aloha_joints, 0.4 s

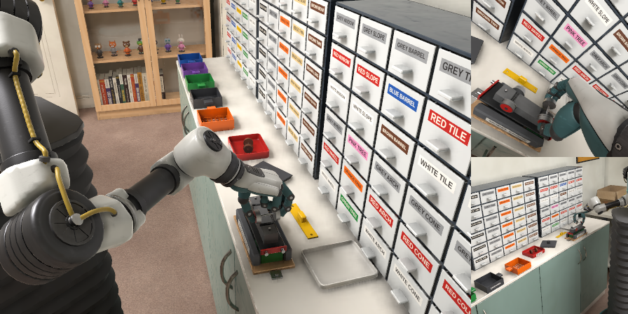R joints -31 46 120 -5 -60 71, 340 -436 108, 13 -9 -99, 82 -56 15, 47, tips 15 15 124, 24 78 125, 6 78 125, -10 42 56, -22 42 51. Torso joints 432. Base. Camera -227 -864 646, 65 58 -49, 66 -75 -2
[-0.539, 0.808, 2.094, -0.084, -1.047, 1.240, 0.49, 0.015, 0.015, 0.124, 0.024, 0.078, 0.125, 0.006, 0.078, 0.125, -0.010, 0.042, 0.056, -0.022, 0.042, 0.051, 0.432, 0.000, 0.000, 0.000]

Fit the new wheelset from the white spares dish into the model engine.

[-0.533, 0.790, 2.081, -0.090, -1.036, 1.227, 0.34, 0.019, 0.052, 0.113, 0.022, 0.059, 0.121, 0.006, 0.060, 0.119, -0.010, 0.042, 0.057, -0.021, 0.042, 0.051, 0.432, 0.000, 0.000, 0.000]
